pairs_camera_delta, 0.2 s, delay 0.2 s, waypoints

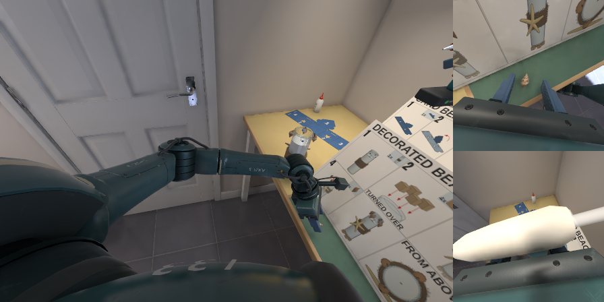R 556 -210 426, -12 -10 99, 98 -15 10, 55. L 279 207 551, 46 78 42, -43 61 -66, 51. Base. Camera 567, 0 -73 -69

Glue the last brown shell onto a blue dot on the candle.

R: position x=+0 y=-1 z=-2 rotation rx=+0.0 ry=-0.4 rz=-0.2 grip=-2 | L: position x=+2 y=+0 z=+3 | base forward=+0 left=+0 turn_left=+0.0
